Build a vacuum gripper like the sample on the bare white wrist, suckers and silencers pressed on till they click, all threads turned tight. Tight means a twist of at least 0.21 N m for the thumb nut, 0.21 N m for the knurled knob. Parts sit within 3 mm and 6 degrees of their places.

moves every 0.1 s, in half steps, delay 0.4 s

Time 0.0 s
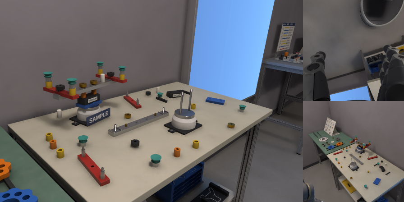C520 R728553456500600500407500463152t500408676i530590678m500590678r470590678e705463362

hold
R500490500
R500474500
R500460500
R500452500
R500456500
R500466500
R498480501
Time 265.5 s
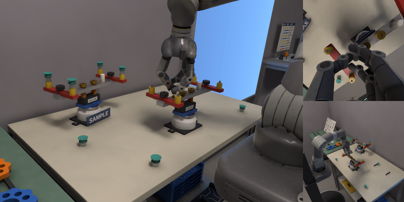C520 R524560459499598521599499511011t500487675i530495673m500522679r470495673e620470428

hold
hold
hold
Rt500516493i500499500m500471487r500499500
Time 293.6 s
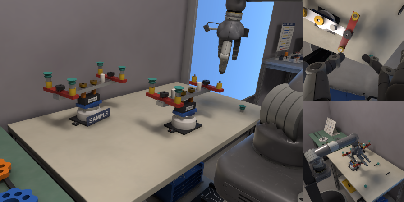C520 R581549500498600507536494593048t500464676i530624657m500535678r470625657e649485422

R575552549e518528512
R564568544502498496500e519534519
R545582533e520540520
R525590520501500497500e520542520
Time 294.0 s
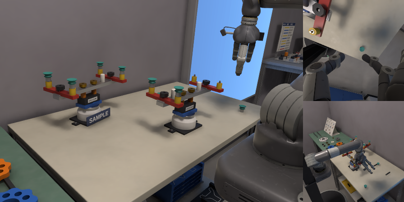C520 R604556514500600505535495594048t500464676i530624657m500535678r470625657e654492425

R509588511501500497500e519540519
R502578506e517536515
R499558503e514530510
R498538501
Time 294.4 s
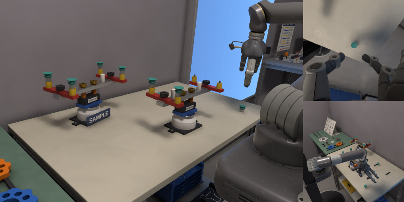C520 R613574520502600505534495594048t500464676i530624657m500535678r470625657e658500429

R498520501
hold
hold
hold
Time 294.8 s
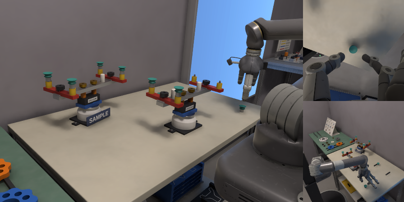C520 R613585521502600505534494594048t500464676i530624657m500535678r470625657e661507432

R500514500
R500532500
R500544500
R501546502
R501538502
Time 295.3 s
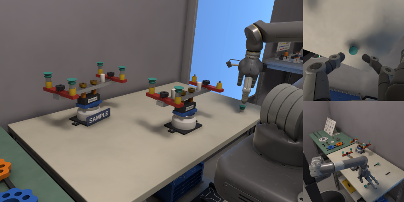C520 R613586521502600506534494594048t500464676i530624657m500535678r470625657e661508432

R501526502e508520505
R500512500
R500504500
hold
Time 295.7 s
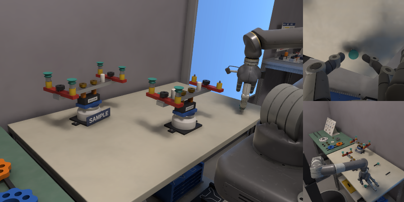C520 R613596521502600505534494594048t500464676i530624657m500535678r470625657e663512434

hold
Rt500504500m500496500
Rt500512500m500488500
Rm500488500
Rt500512500m500488500
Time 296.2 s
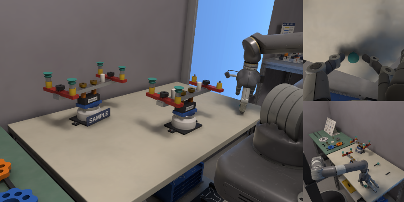C520 R613598521502600506534494594047t500464676i530624657m500534678r470625657e663514435

Rt500512500m500488500
Rt500502500m500499499
Rt500503498i500497503m500491496r500497503
Rt500508496i500493506m500483492r500493506
R500496500t500512495i500493506m500478491
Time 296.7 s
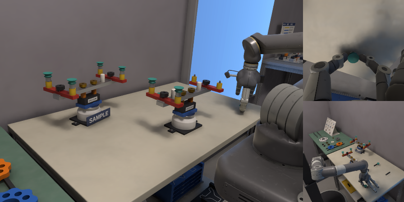C520 R613598521502600506534494594024t500475676i530624657m500522678r470625657e663514435

R498480497i500492506m500481492r500492506
R493460493t500513495i500492506m500480492r500492506
R482442483500502500500i500492506r500492506
R468432473i500492505r500492505e491466482
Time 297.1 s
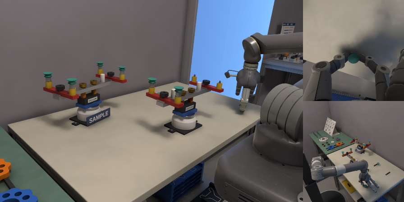C520 R613598521502600506534494594020t500477675i530619661m500520677r470619662e663513435

R455428460500502500500i500492505r500492505e490464480
R444426453500504500500i500492505r500492505e485460481
R439426449i500492505r500492505
R435428447498502501500i500492504r500492504
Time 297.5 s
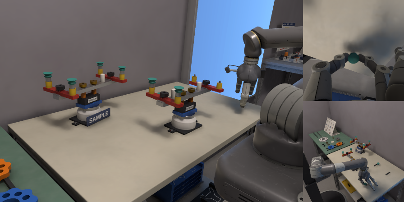C520 R610588519502600506535494594019t500477675i530612667m500520677r470612667e661507431

R435430447498504501500
R435428447e478466488
R438428447498502501500i500496502r500496501e477470491
R439432449498504501500e473466491
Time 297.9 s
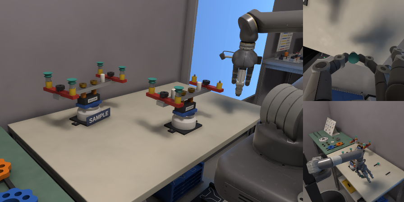C520 R596570507502600507537493593019t500477675i530601674m500520677r470601674e658497427

R444438453e478476500
R450450459497502499500e489498516
R459474467e494508520
R468498476
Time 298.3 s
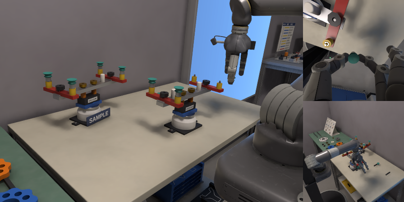C520 R584556497503600507539493592019t500477675i530596676m500520677r470596676e653489423

R481516486498502501500
R494526494
R500520500
hold
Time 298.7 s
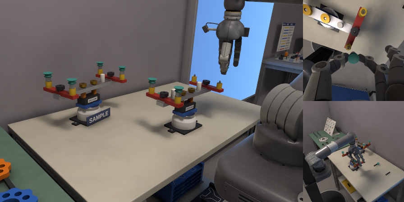C520 R573548488503600506540493591019t500477675i530594677m500520677r470594676e651489426

hold
hold
hold
R500504500
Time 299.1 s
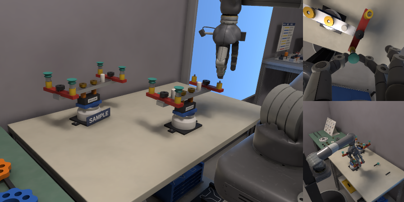C520 R572552487503600506541494591019t500477675i530594677m500520677r470594676e651490427

R502508499
R502512499501500502500
R500512500
R500510500
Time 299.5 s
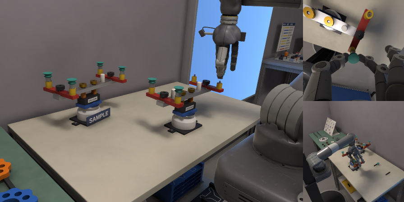C520 R572552487503600506541494591019t500477675i530594677m500520677r470594676e651491427

R499510498
R500508500
hold
hold
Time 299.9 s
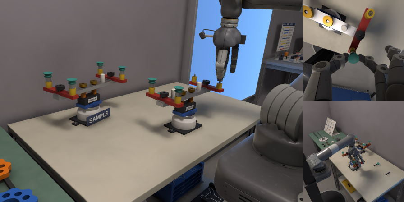C520 R572554487502600506541494591019t500477675i530594677m500520677r470594676e652492428

R500500500501500502500t500512496m500482494
Rt500505498m500492497
R502500499t500499500m500501500
Rt500498500m500501500
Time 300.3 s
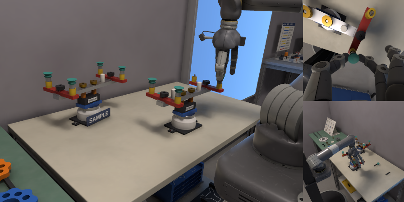C520 R572555487502600506541494591019t500477675i530594677m500520677r470594676e653492428

Rt500497500m500502500
R500498500t500496500m500503500
R500490500t500489500i500511494m500511500r500511495
R499480498499498503500t500489500i500517491m500512500r500517491
R498474497i500517490m500509500r500521488e501502502
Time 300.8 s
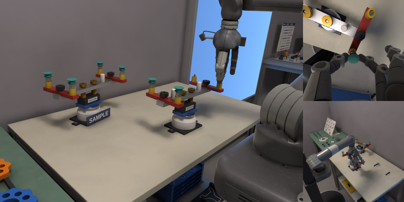C520 R572556487501600507541493591024t500475675i530594677m500522678r470594676e653493428

R497476495500500500500i500516489r500519487e501506509
R493482485i500514489e501510513
R488490474499500498500i500512491r500509493e502510511
R487496468r500505496e501514513
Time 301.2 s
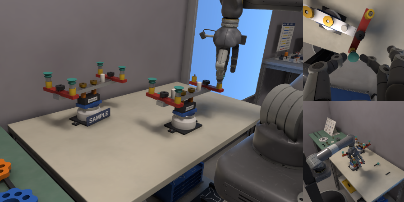C520 R572553486500600506541494591042t500466675i530606671m500532678r470606670e653493427

R485498469499500498500i500503497e503520519
R490504480r500501499e504518517
R496512493i500501499e502510511
R499512498i500505496e502506506
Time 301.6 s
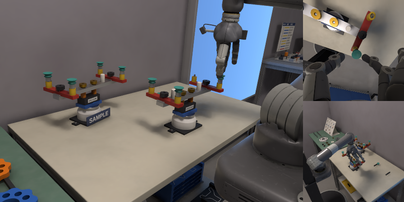C520 R570549482501600506541494591047t500463675i530623658m500534678r470623659e654495429

R500510500i500505496
R502510499t500500501m500501501
R500514500
R500516500
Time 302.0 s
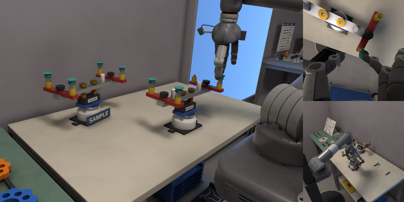C520 R568551479501600506541494591047t500463675i530622659m500534677r470624657e655498432

R500518500
R502518499
Rm500502503
hold
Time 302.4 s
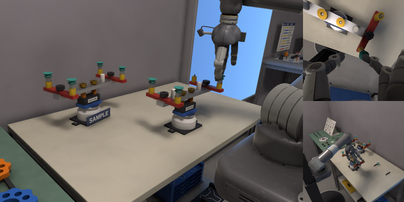C520 R568551479501600507540493591047t500463676i530624658m500533677r470625657e655498432

hold
R502498499m500503504
R499480498494496502500
R493464507497488502500
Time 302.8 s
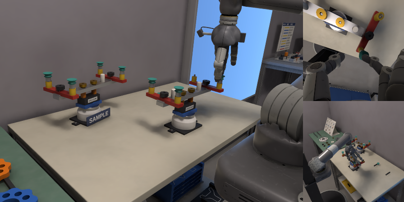C520 R568551479502600508540492591047t500463676i530624658m500534676r470625657e655498432

R486456519498480501500m500499499
R473468536500476500500m500498498e467482523
R463484550500474500500e460490538
R458500560499470498500e454494546
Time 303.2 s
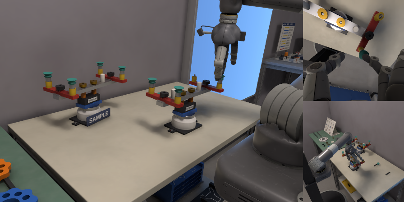C520 R568547479501600507536493593050t500463676i530623658m500537680r470625657e654496431

R456510564500466500500
R453518568501466502500
R455522570501466502500
R455524567502466499500e453514549
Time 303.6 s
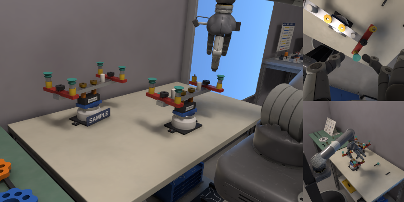C520 R562543488500600506520494598048t500463676i530623658m500535678r470625657e645493438

R455524567503464501500e452518550
R455524567503464501500e452520548
R455524567503466501500e448520545
R453524568503466501500e446520542
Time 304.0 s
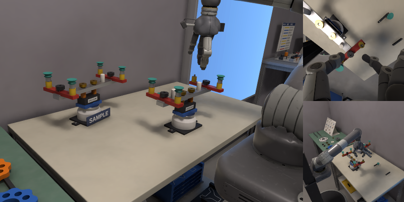C520 R552547503499600505493495600048t500463676i530623658m500535678r470625657e634494449

R452524566501466502500e445522540
R454528565501466502500e444524539
R457532566503466501500e443528537
R459536565503466501500e443532534
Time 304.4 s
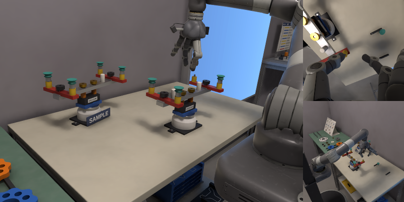C520 R542552517498600504467495594048t500463676i530623658m500535678r470625657e622498460

R457540563503466501500e442534532
R458544560503464501500e443536530
R460550557503464501500e445542529
R465558549503466501500
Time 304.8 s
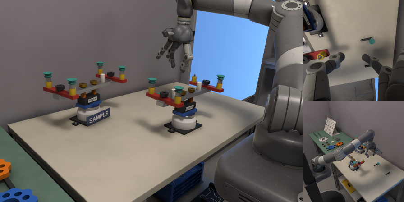C520 R532558532497600503443495582048t500463676i530623658m500535678r470625657e608504468

R470564543503468501500
R477566531503470501500
R486562519503472501500
R494550509501482502500
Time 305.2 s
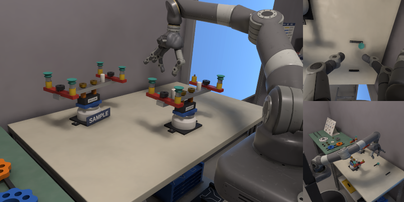C520 R523568545496600502423495564048t500463676i530623658m500535678r470625657e594512475

R495534503501492502500e507524507
R498518501
R500506500
hold
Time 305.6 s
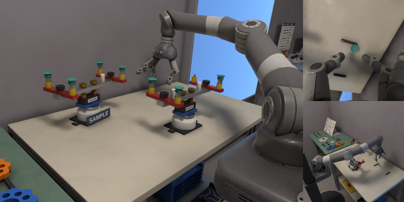C520 R519583551495600502411495545048t500463676i530623658m500535678r470625657e590520478

hold
R498516501
R498534501
R498546501500498500500
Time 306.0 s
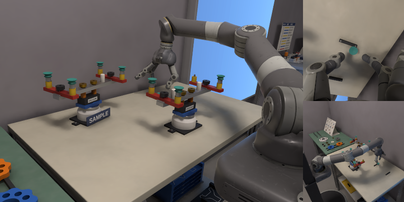C520 R518585551495600502410494544048t500463676i530623658m500535678r470625657e591522478

R498548501
R498538501
R498526501
R500514500e505514504
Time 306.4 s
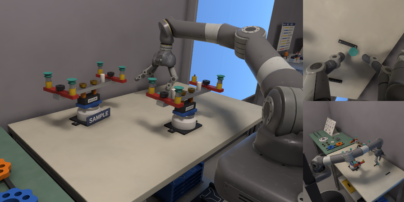C520 R518592551495600502410494543048t500463676i530623658m500535678r470625657e591524479

R500504500
hold
hold
Rt500505500i500501499m500496500
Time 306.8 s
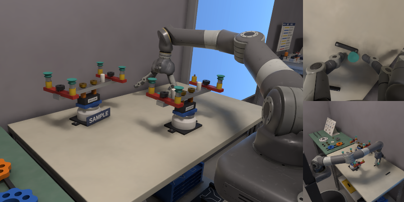C520 R518598551495600502410494543048t500463676i530623658m500535678r470625657e592528480

Rt500513500m500488500
Rm500488500
Rt500513500m500488500
Rt500513500i500502498m500488500
Rt500504499m500495499r500499501
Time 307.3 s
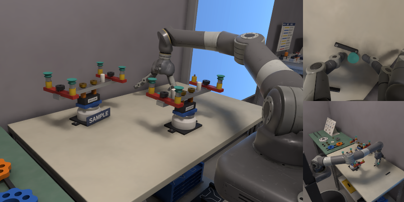C520 R518598551495600502410494543045t500465676i530623658m500533678r470625657e592528480

Rt500507496i500499501m500487494r500494505
Rt500511494i500495504m500478490r500493506
R500498500t500513494i500492507m500478490r500493506
R503480498t500515495i500491507m500478492r500492506
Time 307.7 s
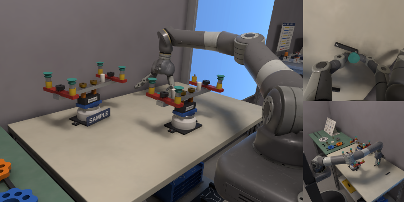C520 R518598551495600502410494543022t500477677i530622659m500523680r470625657e592528480

R506460494t500514495i500492506r500492506
R516442480i500492505r500492506
R526430467i500494504m500478491r500492505
R538426452i500494503r500492505e559452476
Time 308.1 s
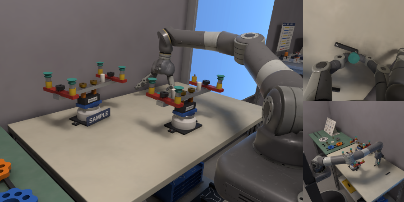C520 R518598551495600502410494543020t500478675i530617664m500521678r470618663e592527480

R545426440i500494504e570454472
R550426434500498500500r500493504e570446464
R551426431i500494503e567446459
R551428431497498499500i500498501e560450457
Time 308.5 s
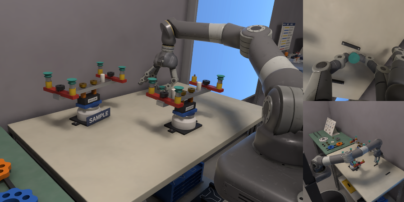C520 R523582544494600503410494543020t500478675i530607671m500521678r470606671e600517476

R549430433e554454455
R548428434i500498500r500498501e551454450
R548430434i500498501e547456448
R545438440e542462451
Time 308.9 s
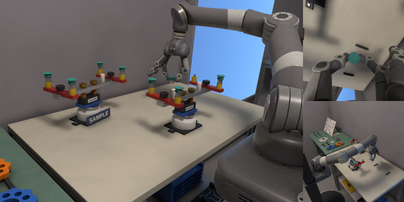C520 R534566530494600504409493542020t500478675i530600674m500521678r470600674e616506467

R540450448497498499500i500496501r500498500e537470457
R531474456i500498501
R524498468i500498501r500498501
R514516481i500498501r500498501
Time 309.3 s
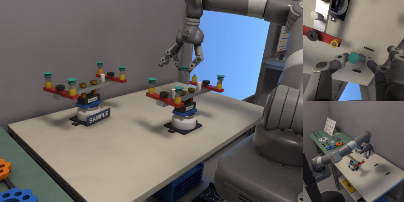C520 R545551516494600504409493542020t500478675i530599675m500521678r470599675e628497456

R505524492
R500518500
hold
hold
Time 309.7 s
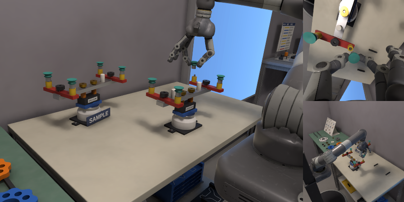C520 R550549508494600503409493541020t500478675i530597676m500521678r470597675e634495450

hold
hold
R502504499499500503500
R505508497498500504500
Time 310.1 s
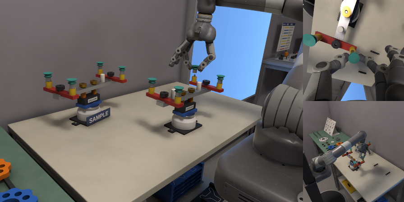C520 R550552508494600502409494541020t500478675i530594677m500521678r470595676e635496451

R504510500
R500510500
R500512500
R502510499
R502508499e508512505
